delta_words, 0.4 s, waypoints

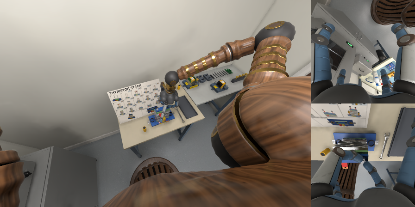R 93 677 448, 1 100 0, 92 0 -38, 9, tips 0 -14 163, 146 0 157, 0 14 163, -146 0 158. L -522 339 -185, 0 100 0, 93 0 38, 195, tips 0 110 179, 110 0 179, 0 -110 179, -110 0 179. Base. Head -22 55. Camera 854, 0 82 57, 100 0 0

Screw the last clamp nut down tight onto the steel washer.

R down 1 tipaway 1 cw 39 close 9t500504498i494500505m500494496r504500503 L right 0 B500500500 E500500
